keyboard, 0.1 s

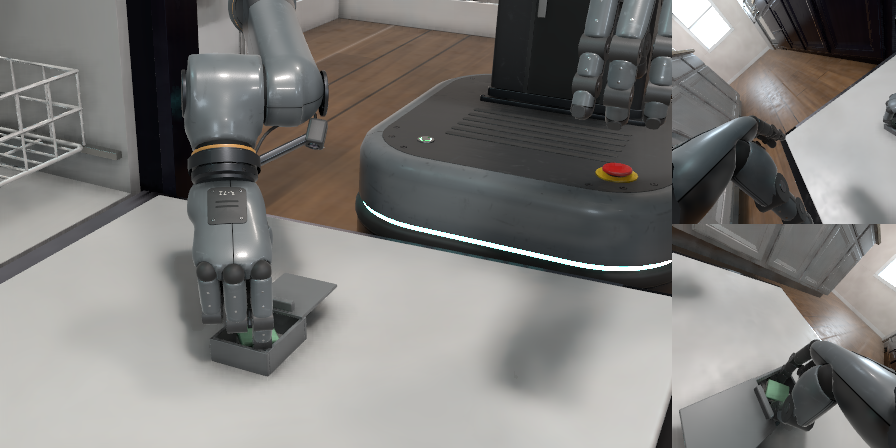R -69 444 723, 3 100 -1, 9 -2 -100, 13, tips 17 26 123, 25 67 125, 6 45 70, -13 40 63. L 206 182 643, 0 100 0, 45 0 89, 96, tips 17 13 122, 29 -106 123, 6 -107 125, -18 -107 121. Camera 473, 1 42 91, 100 -2 0

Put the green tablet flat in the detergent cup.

R> z13 thumb 0 -1 0 index 0 1 0
